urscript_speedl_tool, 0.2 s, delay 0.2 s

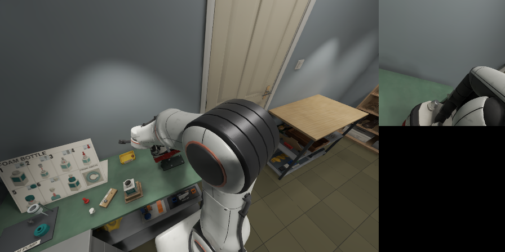R -185 623 515, 2 100 4, 8 -4 100, 4, tips 21 47 177, 23 82 179, 9 62 106, -14 57 94, -30 56 85. Base. Camera 835, 0 65 76, 100 0 0

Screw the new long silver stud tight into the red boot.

speedl(in_tool([-0.003, 0.002, 0.001, -0.06, -0.02, 0.28]), a=5)
rq_move(255)
set_thumb([0.005, 0.060, -0.020])
set_index([0.011, -0.060, -0.023])
set_middle([0.000, -0.002, -0.017])
set_ring([0.000, 0.000, -0.010])
set_little([0.002, 0.000, -0.010])
set_base([0.000, 0.000, 0.00])
